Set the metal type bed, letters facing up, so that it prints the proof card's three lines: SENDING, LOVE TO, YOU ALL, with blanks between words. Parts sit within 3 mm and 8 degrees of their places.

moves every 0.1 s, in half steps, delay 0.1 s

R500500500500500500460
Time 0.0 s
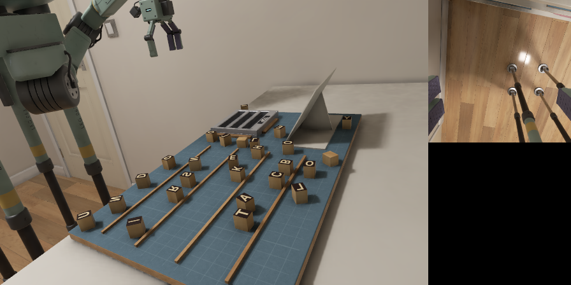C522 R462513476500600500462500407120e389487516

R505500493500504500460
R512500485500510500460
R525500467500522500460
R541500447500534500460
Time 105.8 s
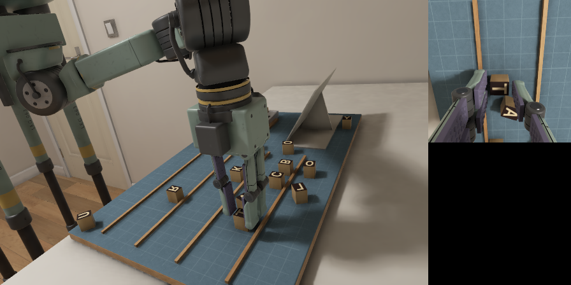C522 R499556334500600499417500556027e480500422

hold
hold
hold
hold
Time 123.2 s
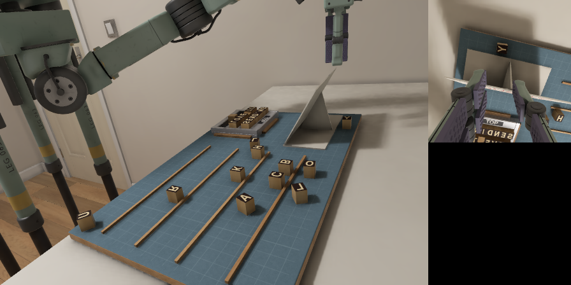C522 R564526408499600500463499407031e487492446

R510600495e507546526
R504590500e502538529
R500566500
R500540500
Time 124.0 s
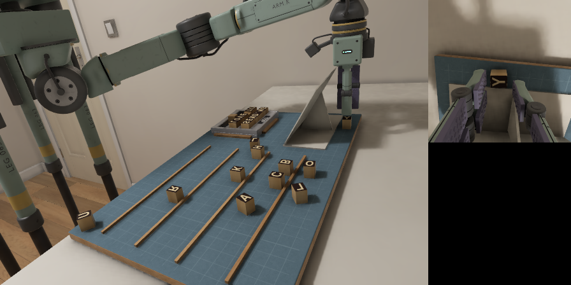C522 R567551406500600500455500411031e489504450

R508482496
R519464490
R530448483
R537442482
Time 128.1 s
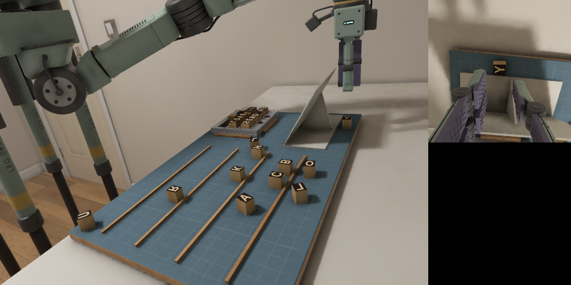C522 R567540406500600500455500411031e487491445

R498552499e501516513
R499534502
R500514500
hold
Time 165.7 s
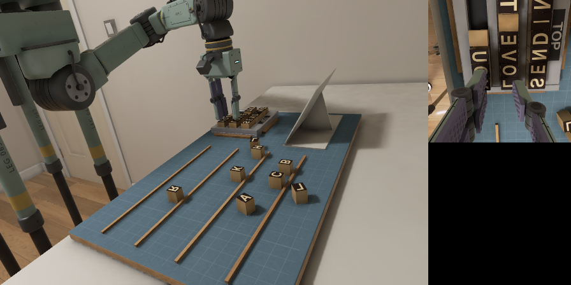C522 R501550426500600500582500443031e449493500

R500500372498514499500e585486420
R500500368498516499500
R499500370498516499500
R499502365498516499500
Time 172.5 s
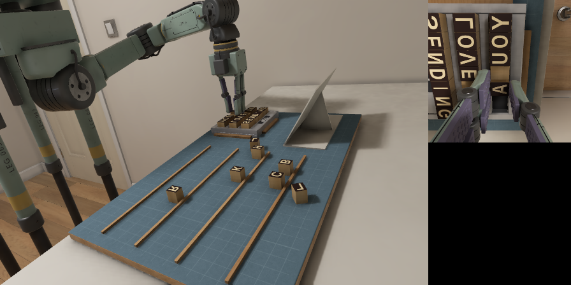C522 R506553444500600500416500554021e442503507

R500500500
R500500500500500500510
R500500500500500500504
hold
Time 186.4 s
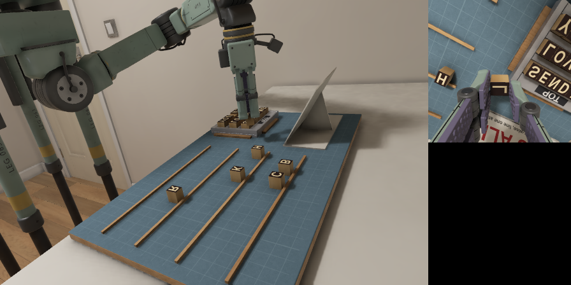C522 R512545410500600500499500600021e468497485

R496502639500406500500e407492572
R496502637502406501500e409490562
R498502621502418501500e423492546
R499502600502432501500e437490532
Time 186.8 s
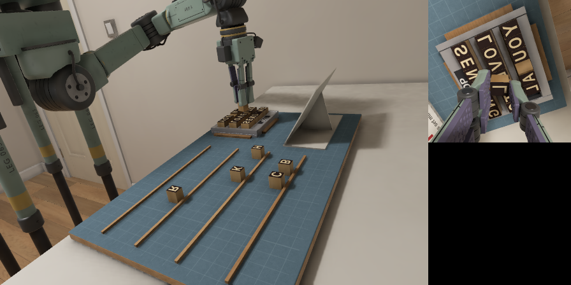C522 R511545439500600500437500578021e449495501

R499502572502452501500
R499502542502472501500
R499500519502486501500
R500500506
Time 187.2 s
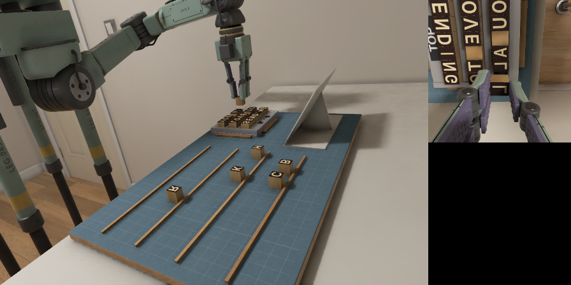C522 R511546452500600500416500555021e439494506

hold
hold
R501514498498502499500
R501526498
R501526498
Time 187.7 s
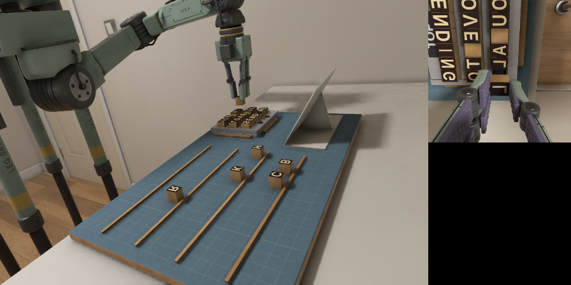C522 R511546452500600500416500554021e439495506

R499516497
R499512497
R498512499
R500512500
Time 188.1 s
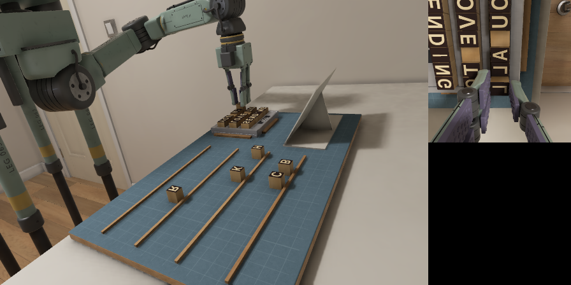C522 R511551452500600500416500554021e439497507

R500512500e497500501
R500508500
hold
hold
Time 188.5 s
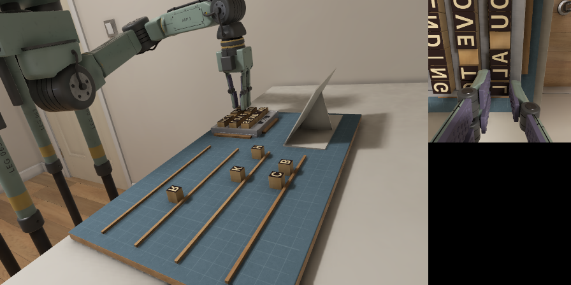C522 R511553452500600500416500554021e439498507

R500500500500500500510
R500500500500500500504
hold
hold
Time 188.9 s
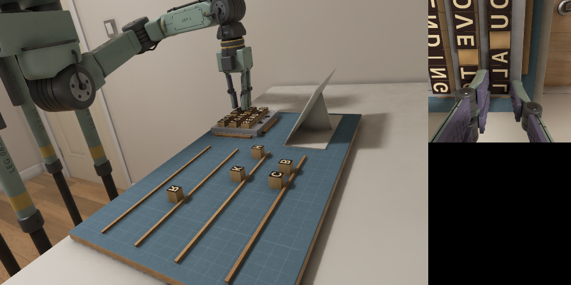C522 R511553452500600500416500554027e439498507

hold
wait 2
R500484500
R500462500500500500540
R499432497501500498540e497464490
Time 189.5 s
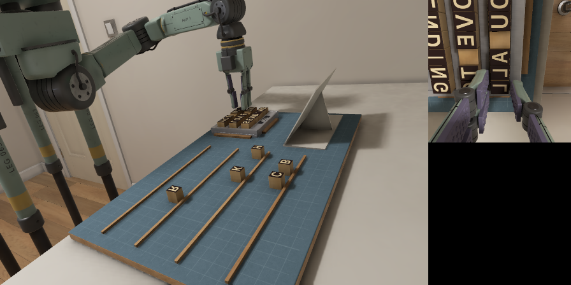C522 R511552452500600500416500554026e439498507

R499410491500500500540e499454487
R499402485500500500540e505452481
R501406479500500500540e511454476
R500430477500500500540e512464479
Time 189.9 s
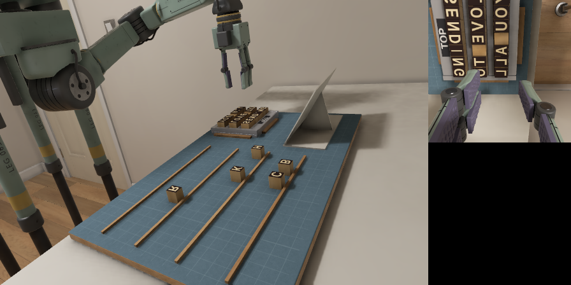C522 R511535450501600500416501554049e439489504

R498458476500500500532
R500488483
R500502489
R500506496
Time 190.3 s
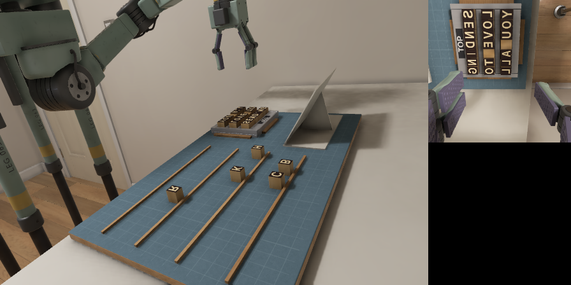C522 R511525446501600500416501554085e441484501

hold
hold
hold
hold
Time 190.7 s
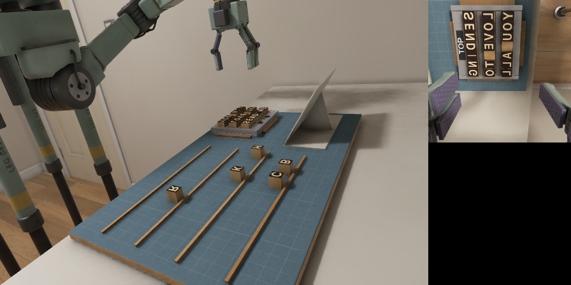C522 R510526445501600500416501554090e442484501

hold
hold
hold
hold
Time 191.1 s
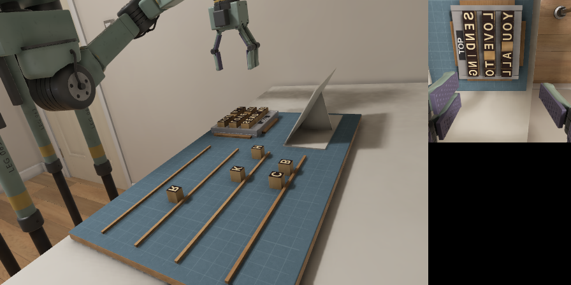C522 R510526445501600500416501554090e442484501

hold
hold
hold
hold
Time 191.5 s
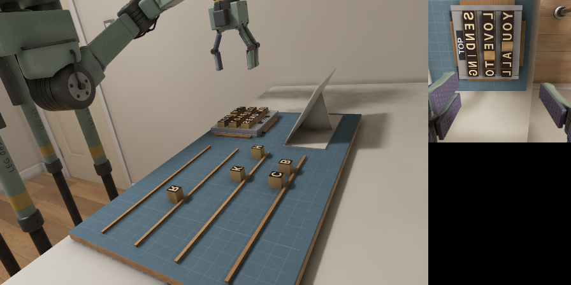C522 R510526445501600500416501554090e442484501

done
